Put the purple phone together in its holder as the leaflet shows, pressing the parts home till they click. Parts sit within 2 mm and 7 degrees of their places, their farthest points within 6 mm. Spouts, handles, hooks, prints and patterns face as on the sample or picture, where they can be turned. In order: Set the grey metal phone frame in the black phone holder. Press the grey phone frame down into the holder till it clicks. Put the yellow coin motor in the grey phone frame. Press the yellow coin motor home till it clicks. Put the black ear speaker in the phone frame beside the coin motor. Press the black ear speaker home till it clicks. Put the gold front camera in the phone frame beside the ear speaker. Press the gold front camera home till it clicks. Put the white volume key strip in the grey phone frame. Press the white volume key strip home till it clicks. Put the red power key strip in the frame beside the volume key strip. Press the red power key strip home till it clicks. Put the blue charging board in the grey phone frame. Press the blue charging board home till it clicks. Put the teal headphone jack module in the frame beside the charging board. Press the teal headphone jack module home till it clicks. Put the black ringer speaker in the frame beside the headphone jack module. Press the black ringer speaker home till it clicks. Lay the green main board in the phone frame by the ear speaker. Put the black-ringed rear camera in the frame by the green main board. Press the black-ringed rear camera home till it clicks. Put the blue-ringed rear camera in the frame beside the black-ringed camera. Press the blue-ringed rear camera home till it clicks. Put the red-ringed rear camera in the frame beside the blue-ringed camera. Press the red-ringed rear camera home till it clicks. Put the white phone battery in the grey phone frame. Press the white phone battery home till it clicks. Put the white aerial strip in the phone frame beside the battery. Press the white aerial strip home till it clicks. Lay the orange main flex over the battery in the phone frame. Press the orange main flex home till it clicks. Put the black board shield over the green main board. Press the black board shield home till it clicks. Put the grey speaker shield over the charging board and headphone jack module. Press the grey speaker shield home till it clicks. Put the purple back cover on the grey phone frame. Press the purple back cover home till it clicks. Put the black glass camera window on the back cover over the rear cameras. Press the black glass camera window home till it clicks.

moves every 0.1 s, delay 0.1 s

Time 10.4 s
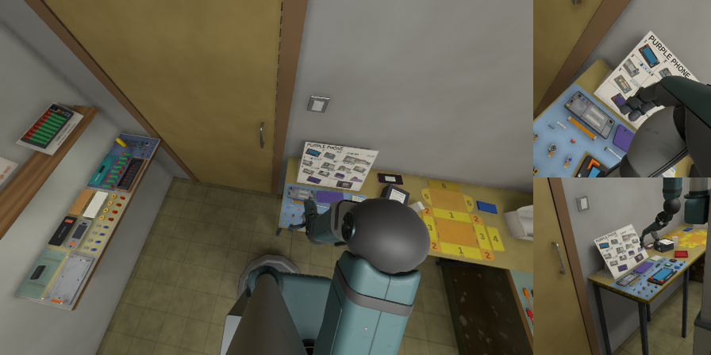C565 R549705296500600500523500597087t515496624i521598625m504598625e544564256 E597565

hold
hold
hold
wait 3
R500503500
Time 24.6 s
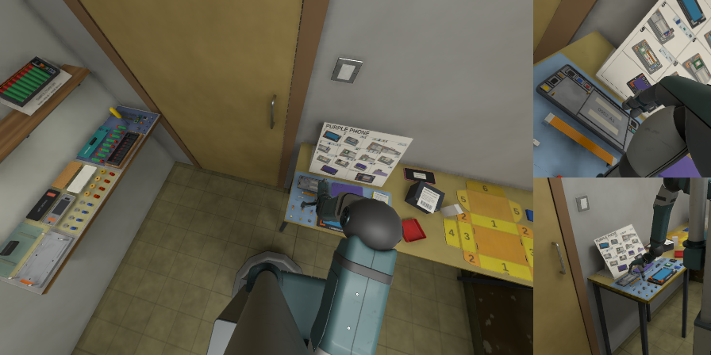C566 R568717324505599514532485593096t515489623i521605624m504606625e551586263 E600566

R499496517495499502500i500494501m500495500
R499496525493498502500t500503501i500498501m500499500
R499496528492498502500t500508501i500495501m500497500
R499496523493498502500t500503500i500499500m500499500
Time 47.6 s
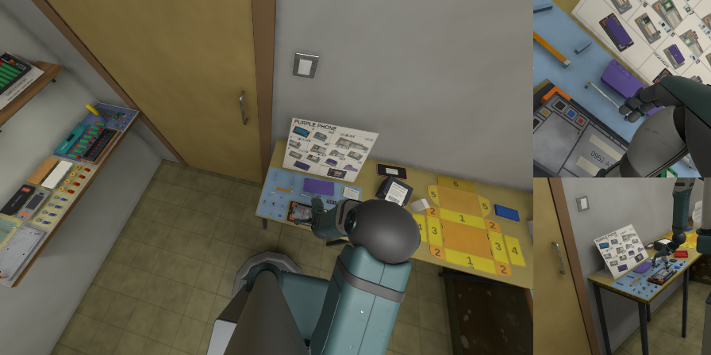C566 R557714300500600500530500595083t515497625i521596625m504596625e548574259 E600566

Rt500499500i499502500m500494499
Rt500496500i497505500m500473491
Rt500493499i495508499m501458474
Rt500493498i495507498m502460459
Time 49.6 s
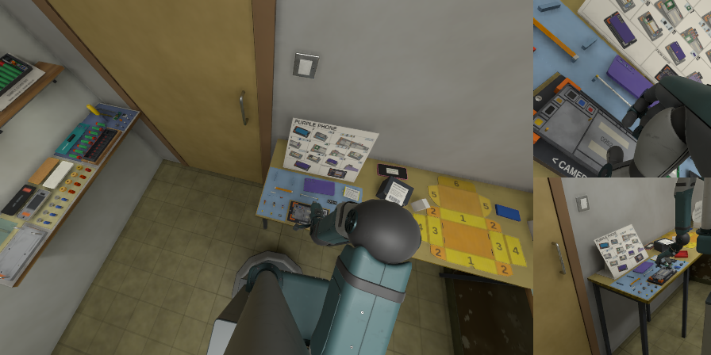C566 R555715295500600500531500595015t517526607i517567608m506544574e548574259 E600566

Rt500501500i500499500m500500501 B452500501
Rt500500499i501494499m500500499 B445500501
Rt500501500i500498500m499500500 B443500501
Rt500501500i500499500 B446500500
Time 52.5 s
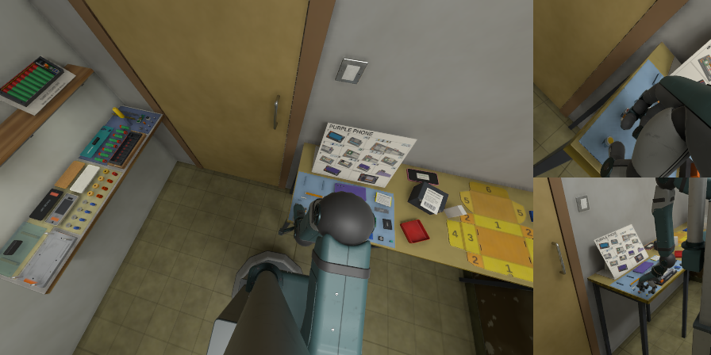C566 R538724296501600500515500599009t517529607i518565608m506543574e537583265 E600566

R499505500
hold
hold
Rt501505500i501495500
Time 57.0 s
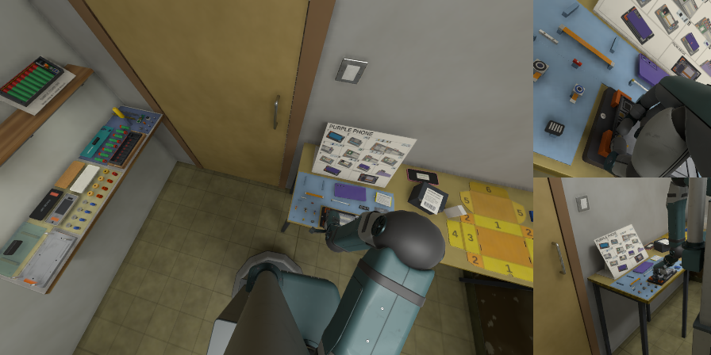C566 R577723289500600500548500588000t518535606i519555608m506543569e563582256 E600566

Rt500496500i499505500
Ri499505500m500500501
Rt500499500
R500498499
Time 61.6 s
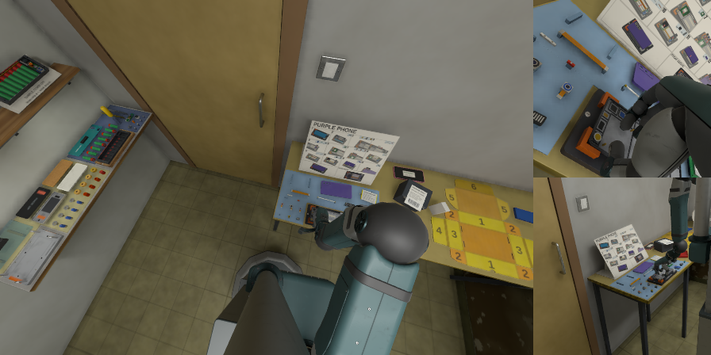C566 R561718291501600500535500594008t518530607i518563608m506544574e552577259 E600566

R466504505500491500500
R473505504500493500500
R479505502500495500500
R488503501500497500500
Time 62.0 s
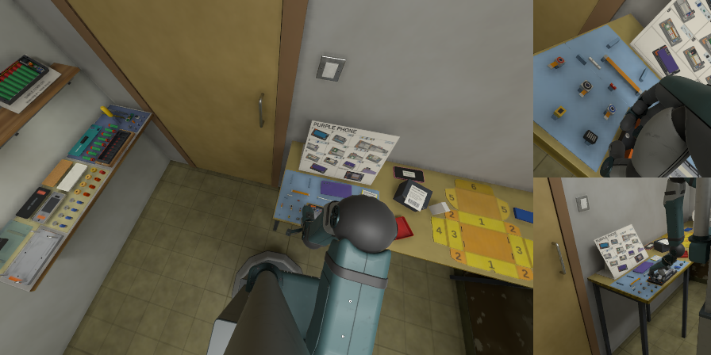C566 R547720293501600500522500598008t518530607i518563608m506544574e543579263 E600566

R495501501
hold
hold
R498503500
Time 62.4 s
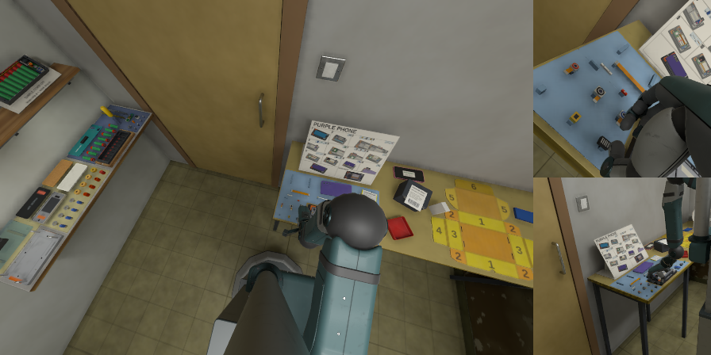C566 R543721293501600500519500598008t518530607i518563608m506544574e541580264 E600566

R496507500500499500500
R496511500
R497512500
R498509499
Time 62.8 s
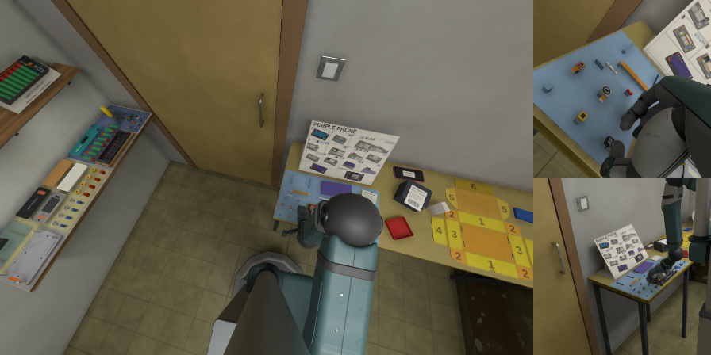C566 R542723294501600500518500598008t518530607i518563608m506544574e540583265 E600566

R499505499
hold
R500501500
Rt500504500i500495500
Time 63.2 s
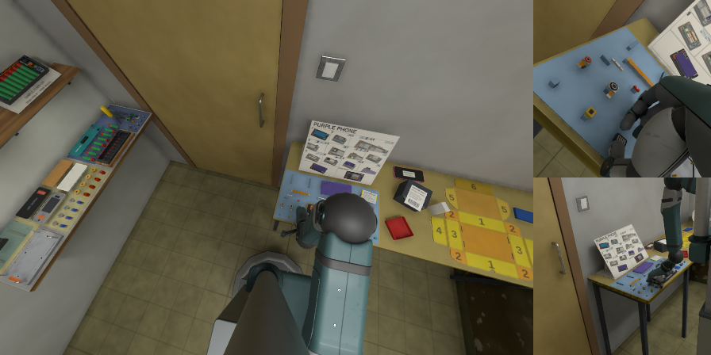C566 R542726293501600500518500598008t518530607i518563608m506544574e540585266 E600566

hold
Rt500504500i501495500
Ri501495500
Rt500502500i501495500
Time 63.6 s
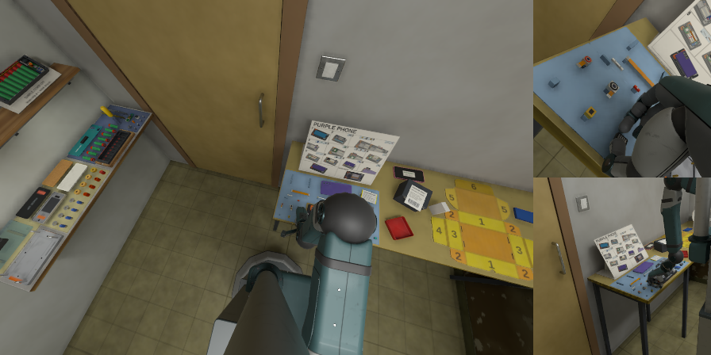C566 R542726293501600500518500598002t518534607i518559608m506544574e540585266 E600566

R500500500500500500500t500502500i500495500
Rt500499499i500499499
Rt500501498i500498498m500500497
R500500499
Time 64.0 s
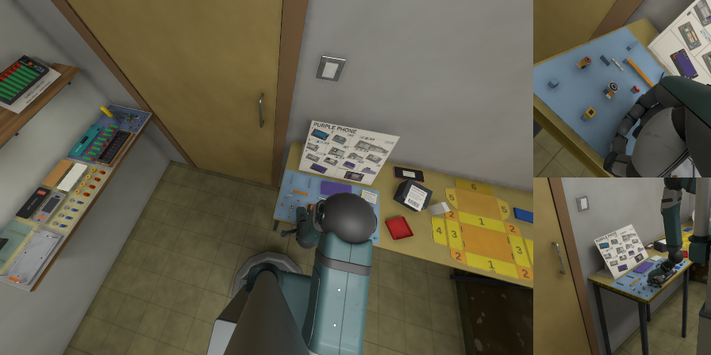C566 R542726294501600500518500598000t518534607i519555609m506544574e540585266 E600566

R500497500t500503499i500497499m500500497
R500494500m500500497
R500489501m500500497
R501484503m500500497
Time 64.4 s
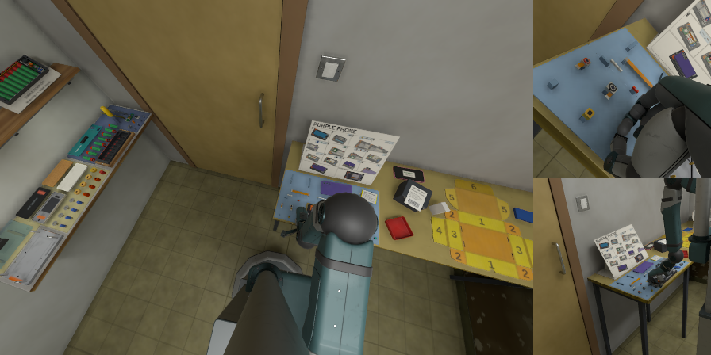C566 R542726293501600500518500598000t518534606i519555608m506544571e540584265 E600566

R501482505
R502484507
R501491505
R501497503
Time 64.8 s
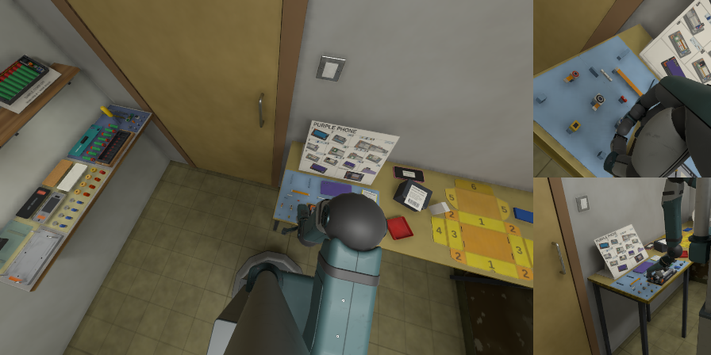C566 R542718295501600500518500598000t517534606i519555608m506544568e540578263 E600566

hold
Rm500500499
hold
B495500500
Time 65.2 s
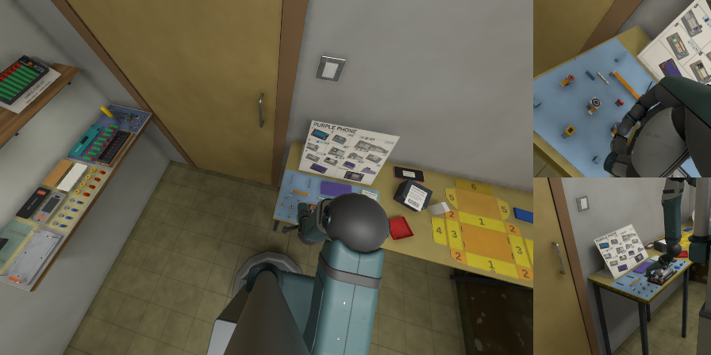C566 R543718296501600500518500598000t517534606i519555608m507544567e540577263 E600566

B486500500
B475500500
B465500500
B455500500
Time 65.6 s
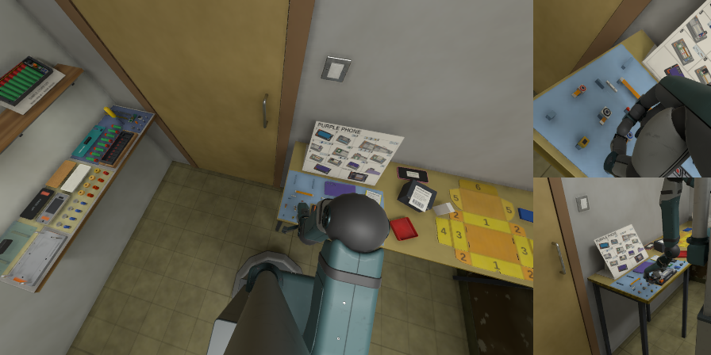C566 R542718296501600500518500598000t517534606i519555608m507544567e539577263 E600566

B448500500
B442500501
B437500501
B433500501
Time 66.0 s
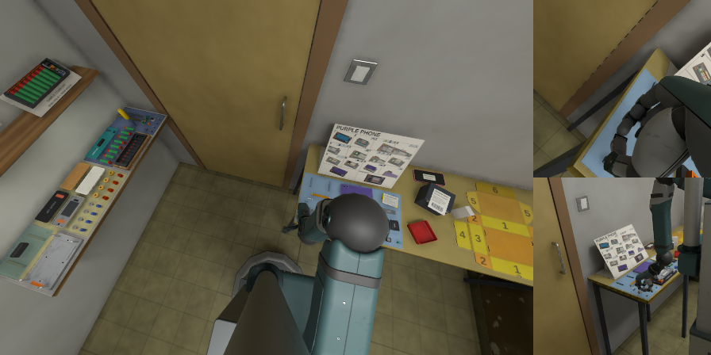C566 R542718296501600500518500598000t517534606i519555608m507544567e543577262 E600566

B432500500
B432500500
B433500500
B435500501
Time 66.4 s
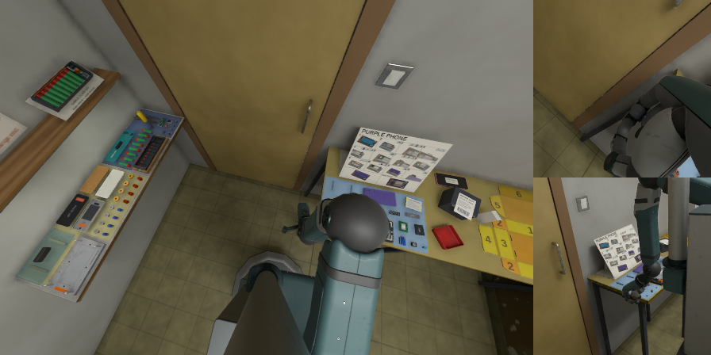C566 R543718296501600500518500598000t517534606i519555608m507544567e543577262 E600566

B440500501
B447500501
R501500499 B455500500
B463500500
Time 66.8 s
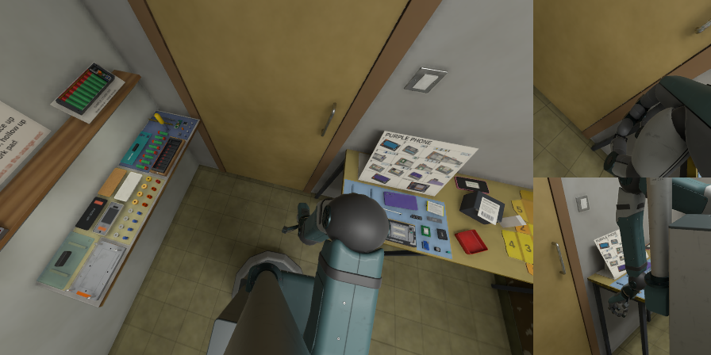C566 R543718296501600500518500598000t517534606i519555608m507544567e543577262 E600566

B472500500
B483500500
B493500500
hold
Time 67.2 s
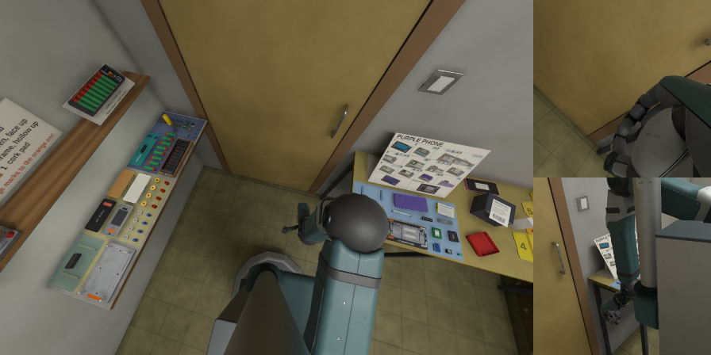C566 R543718296501600500518500598000t517534606i519555608m507544567e541577262 E600566

hold
hold
hold
R514500497500505501500
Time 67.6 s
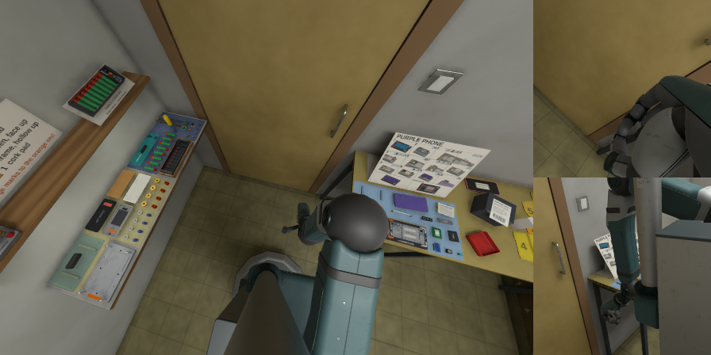C566 R543718296501600500518500598000t517534606i519555608m507544567e540577263 E600566

R530500495501510502500
R542500493501514502500
R550500492501515502500
R553500491501516502500
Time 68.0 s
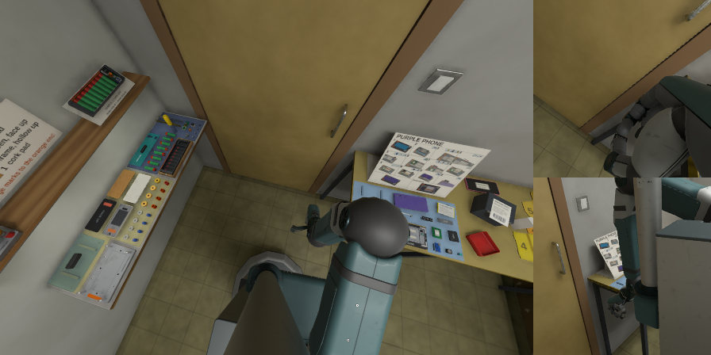C566 R556718294499600501533500594000t517534606i519555608m507544567e547577261 E600566

R555500490501516502500
R555500490501516501500
R555500490501515501500
R555500490501515501500
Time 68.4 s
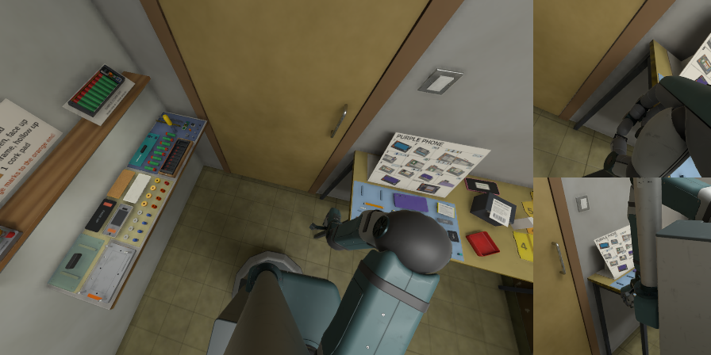C566 R578718291496600503554500584000t517534606i519555608m507544567e561578255 E600566

R555500489501515501500
R555500489501514501500
R555500490502513501500i501496498
R555500490502513501500
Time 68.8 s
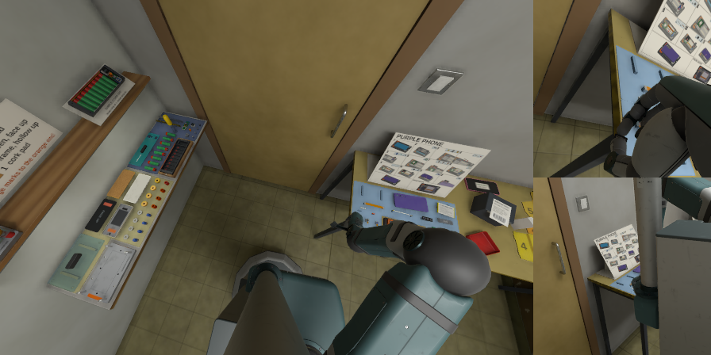C566 R601718287495600506571500570000t517534606i519555608m507544567e573579248 E600566

R554500489502513501500
R554500489502512501500
R554500489501511501500
R554500489502511501500
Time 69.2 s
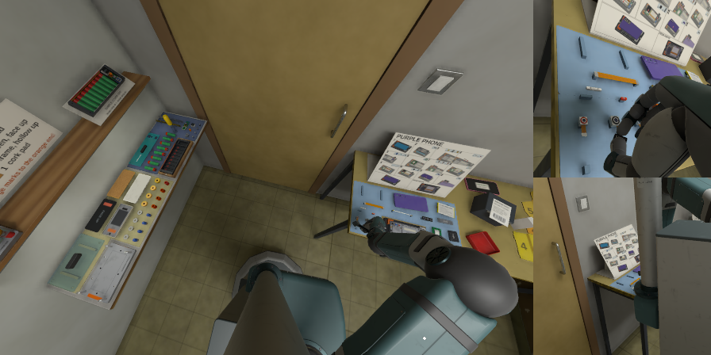C566 R624718284494599509583500556000t517534607i519555608m507544567e583582241 E600566

R554501489502511500500
R554501490502510500500
R553501490502510501500
R553501489502510501500
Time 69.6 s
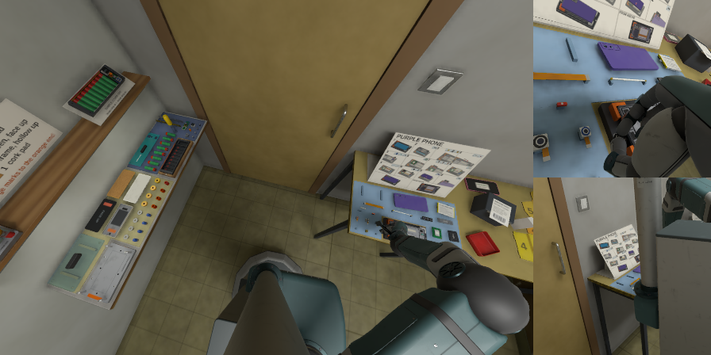C566 R646719280494599513591500542000t517534607i519555608m507544567e591588235 E600566

R553501489502509500500
R548501490502508500500
R542501491502507500500
R533502493502506500500
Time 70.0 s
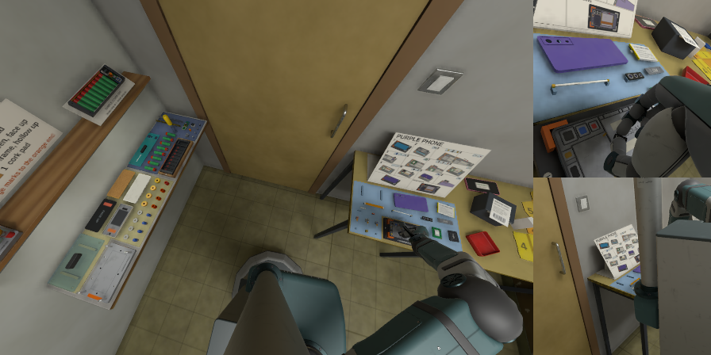C566 R668719277494598516595500530000t517534607i519555608m507544567e597597229 E600566

R525503494502505500500
R514502496502503500500
hold
hold
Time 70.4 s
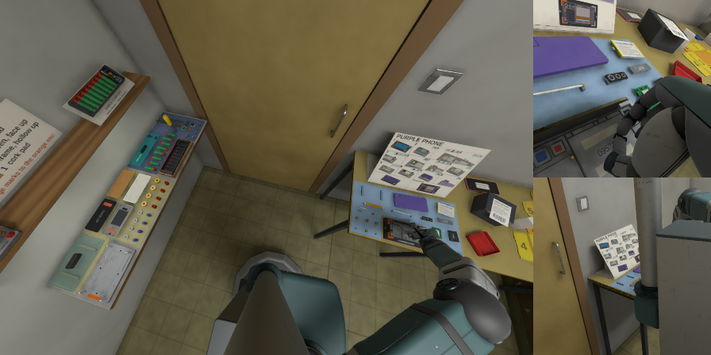C566 R677720275495598519597500524000t517534607i519555608m507544567e599604226 E600566

R500500499500500500500
hold
hold
R500503500
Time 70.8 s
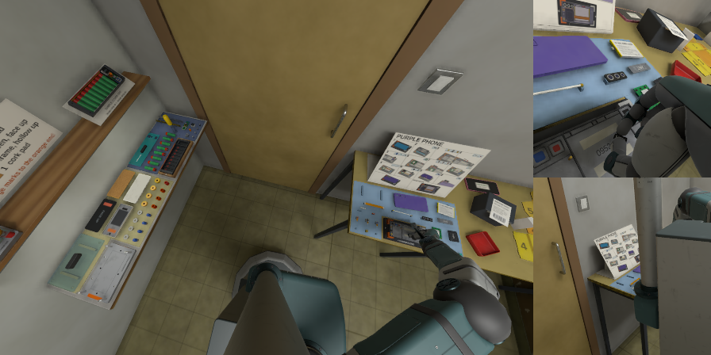C566 R677720275495598519597500524000t517534607i519555608m507544567e600604226 E600566

R500506499
R501507499
R501505500t500502499i500497498
Rt500501500i500499500
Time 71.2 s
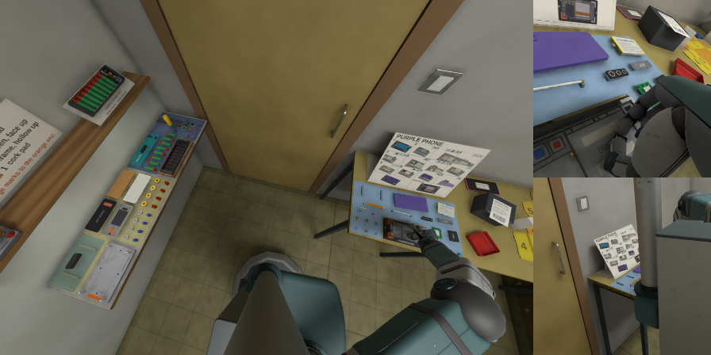C566 R677723275495598519597500524000t517534607i519555608m507544567e600606226 E600566

Rt500499500i500501500
Rt500497500i500503500
Rt500494500i500506500
Rt500497500i499508500m500500503
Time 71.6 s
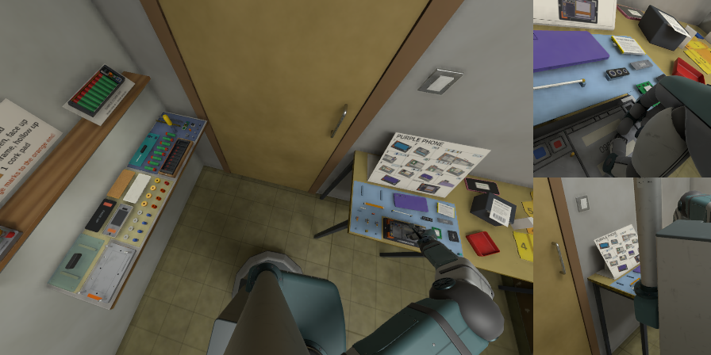C566 R677723275495598519597500524003t517532607i519557608m507544567e600607226 E600566

Rm500500505
Rm500500506
R500500500499499500500
R500498500496495499500
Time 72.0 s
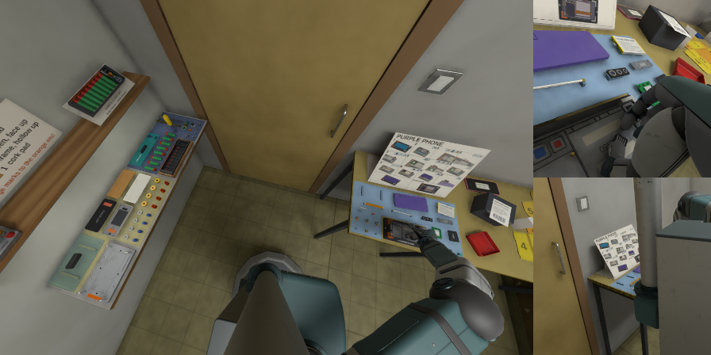C566 R677723275495598519597500524008t517530607i518564608m507544572e600607226 E600566

R500495500493491497500m500500501
R503491496492489497500
R505489492492490497500m500500501
R505491491492490497500
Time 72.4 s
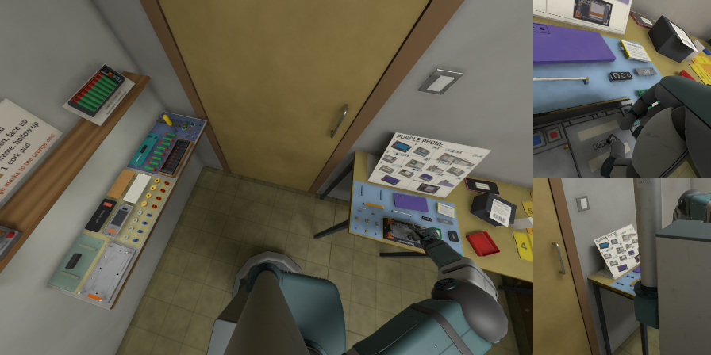C566 R678721273497600508593500536008t517530607i518564608m507544574e600605226 E600566

R504495492493491497500
R503499496496494498500
R501500498
hold
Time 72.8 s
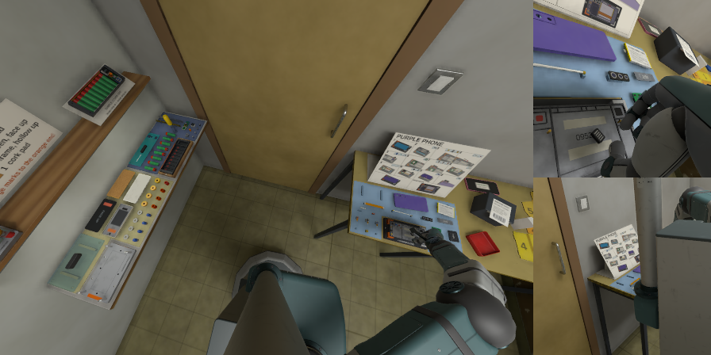C566 R679719270500600500589500546008t517530607i518564608m507544574e600604225 E600566

hold
R487499504500499501500
R472498508500497501500
R460498511500495500500
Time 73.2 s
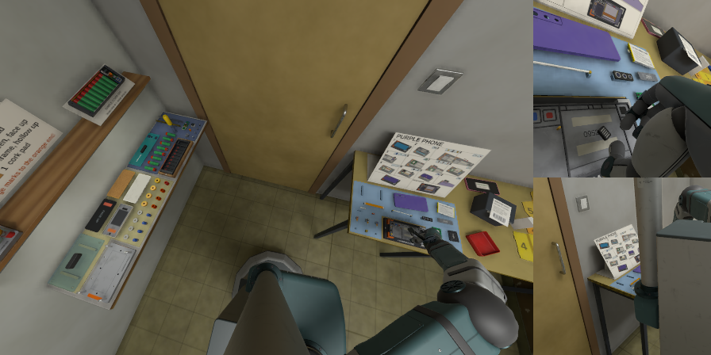C566 R675719271500600500588500547008t517530607i518564608m507544574e599602226 E600566

R452499513500494500500
R449499514500493500500
R448499515500493500500
R448500515500493501500
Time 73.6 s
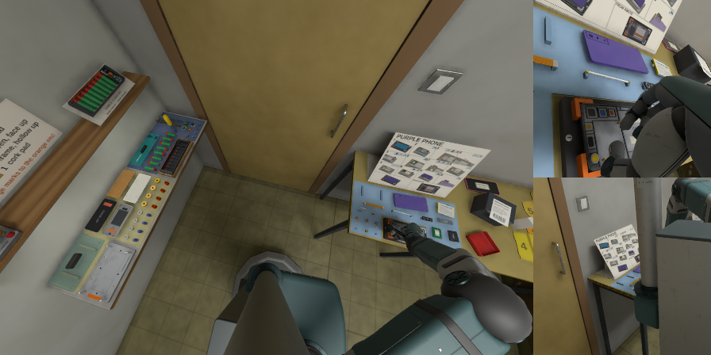C566 R655718276500600500584500555008t517530607i518564608m507544574e595592231 E600566

R448500515500492501500
R448500515500492500500
R448500515500491500500
R448500515500491501500
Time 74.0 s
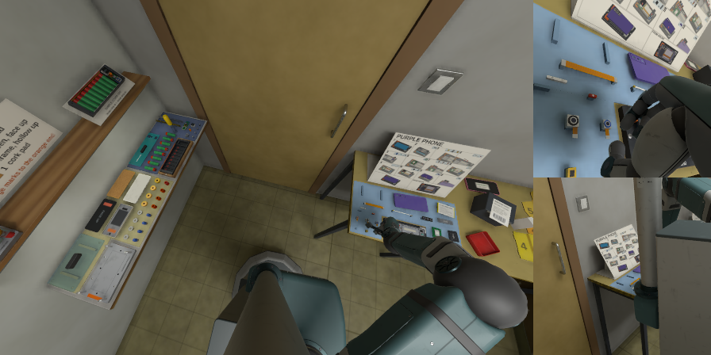C566 R633718282501600500577499564008t517530607i518564608m507544574e588585237 E600566

R448499515500491501500
R448500515500490501500
R447500515500490501500
R447500515500490501500
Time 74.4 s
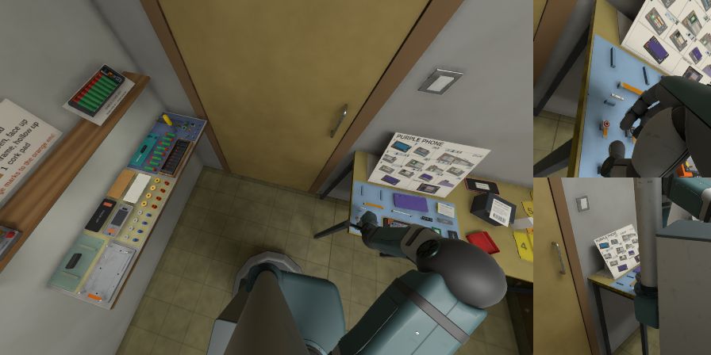C566 R612718288500600500567500575008t517530607i518564608m507544574e579581244 E600566

R447500515500489500500
R447500516500489500500
R447500516500489501500
R447500515500488500500
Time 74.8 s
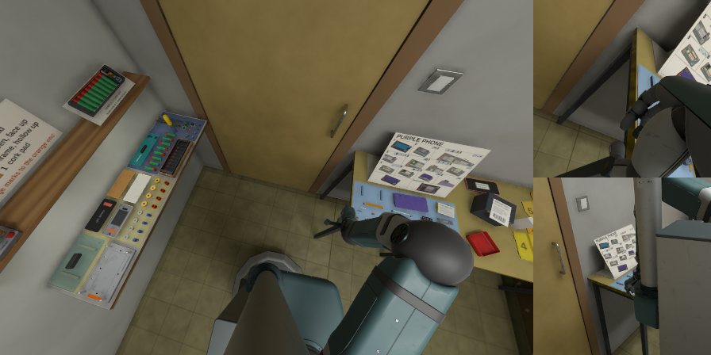C566 R590718294500600500554500584008t517530607i518564608m507544574e569579252 E600566

R447500515500488500500
R447500515500488501500
R447500514500488501500
R451500513500489500500
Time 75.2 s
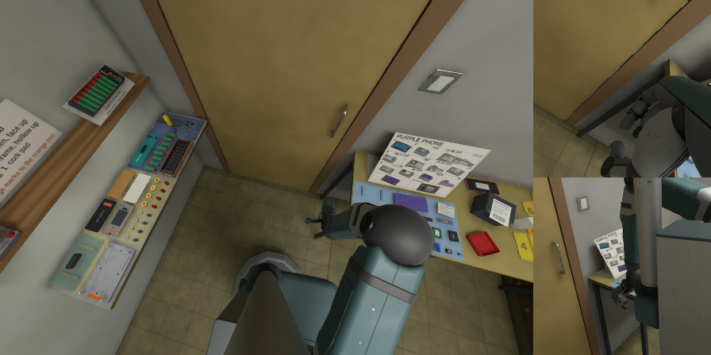C566 R568718300500600500538500593008t517530607i518564608m507544574e556578258 E600566

R456499512500490500500
R463499510500491500500
R471500508500493500500
R483500505
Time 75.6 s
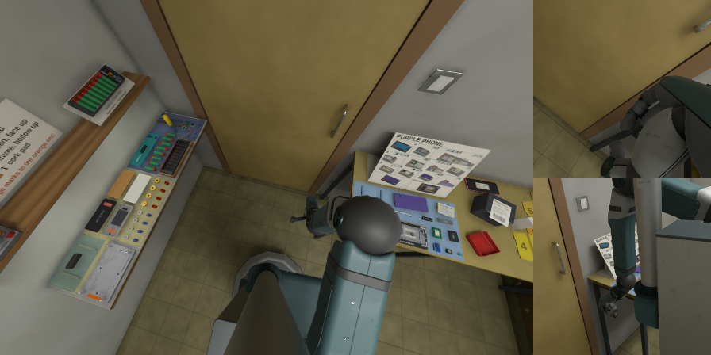C566 R551718305501600500524500597008t517530607i518564608m507544574e545578262 E600566

R493500502
hold
hold
R499500500500500500500
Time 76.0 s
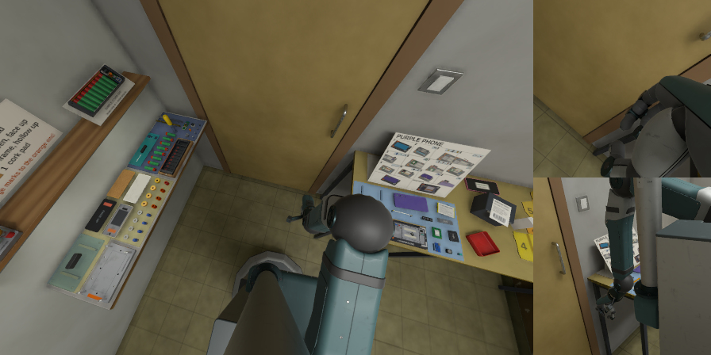C566 R548718305500600500522500598008t517530607i518564608m507544574e542578263 E600566

B503500500
B508500500
B515500500
B521500500
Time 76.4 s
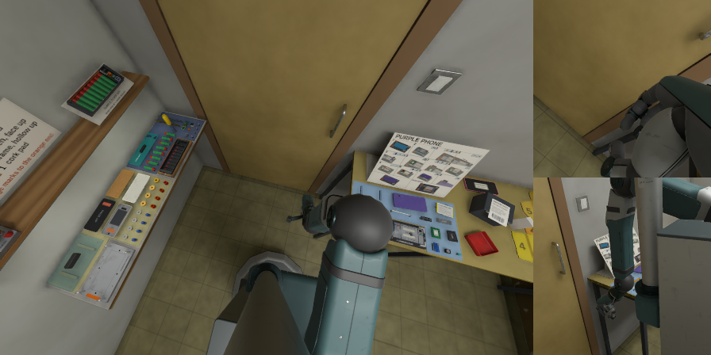C566 R548718305500600500522500598008t517530607i518564608m507544574e542578263 E600566

B527500500
B533500500
B539500500
B544500500
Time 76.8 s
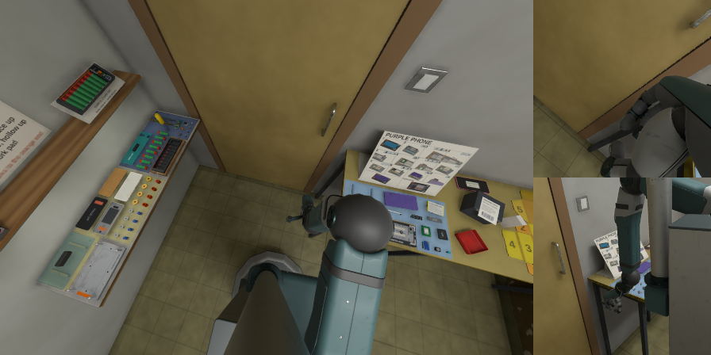C566 R548718305500600500522500598008t517530607i518564608m507544574e541578263 E600566

B548500499
B553500499
B557500500
B561500500
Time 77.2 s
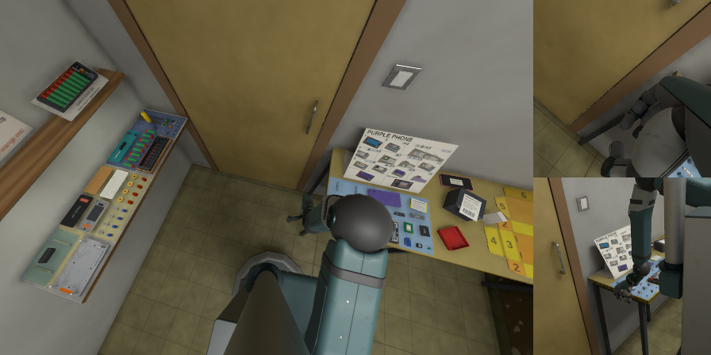C566 R548718305500600500522500598008t517530607i518564608m507544574e539578263 E600566

B564500500
B568500499
B570500500
B572500499
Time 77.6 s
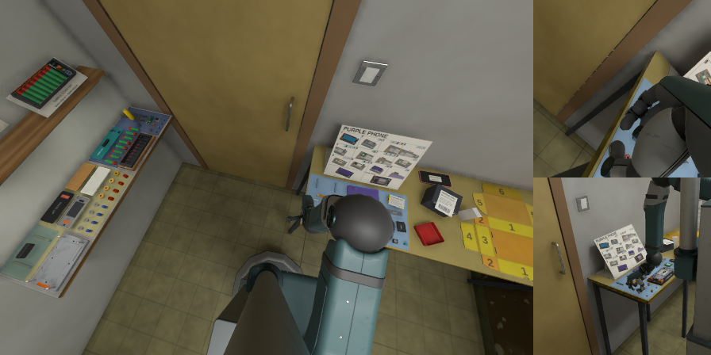C566 R548718305500600500522500598008t517530607i518564608m507544574e539578263 E600566

B573500500
B574500500
B575500500
B574500499
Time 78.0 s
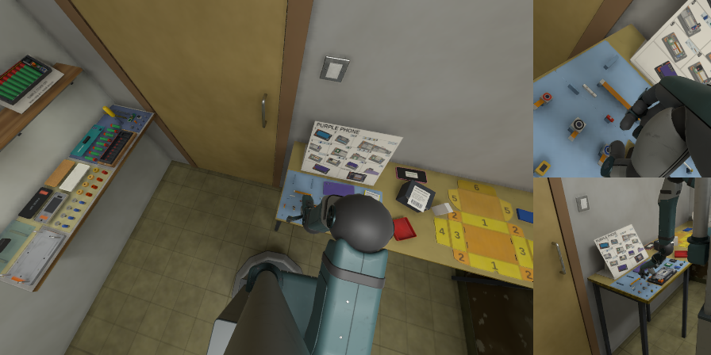C566 R548718305500600500522500598008t517530607i518564608m507544574e538578263 E600566

B574500499
B572500499
B571500500
B569500500
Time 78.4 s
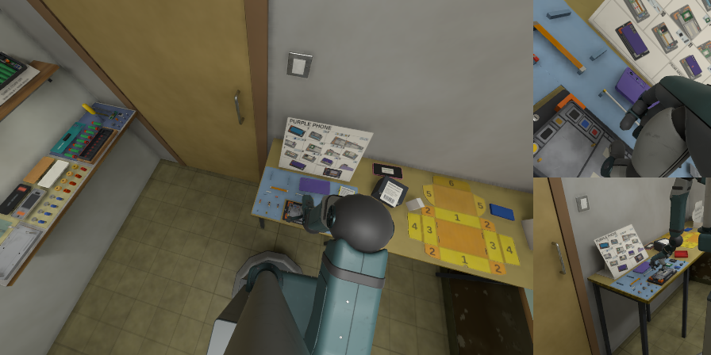C566 R548718305500600500522500598008t517530607i518564608m507544574e538578263 E600566

B566500500
B564500500
B559500500
B556500499
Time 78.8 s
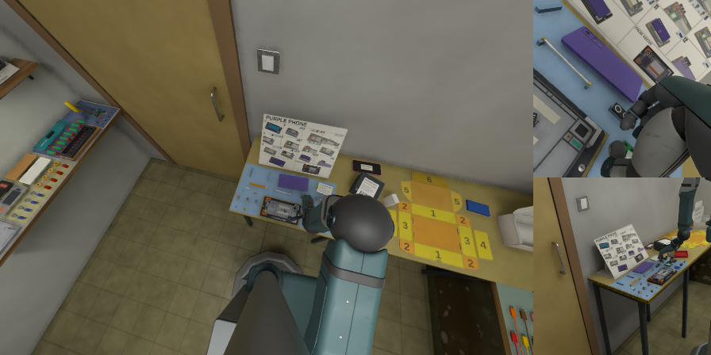C566 R548718306500600500522500598008t517530607i518564608m507544574e539578263 E600566

B551500499
B547500500
B541500500
B536500500
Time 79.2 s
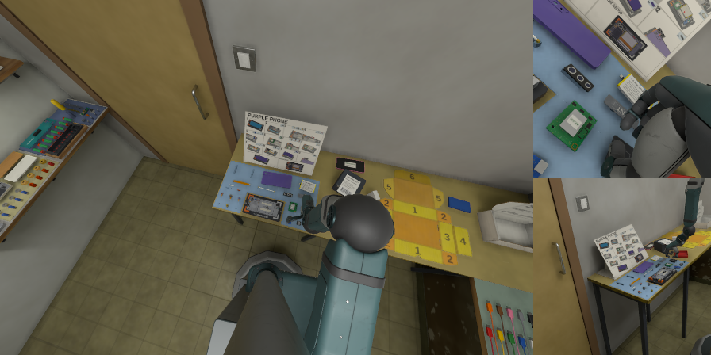C566 R548718306500600500522500598008t517530607i518564608m507544574e539578263 E600566

B530500500
B525500500
B519500500
B513500500
